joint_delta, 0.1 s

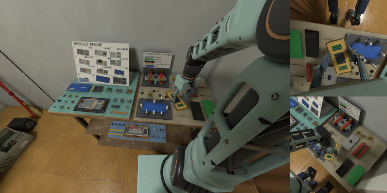R joints 19 3 9 125 -1 51 -28, 374 -65 87, 0 0 -100, -31 95 0, 71. Torso joints 290. Base. Head 0 49. Camera -2 135 559, 66 0 -75, 0 -100 0

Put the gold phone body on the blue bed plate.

R471496534503499501348493 B500500500
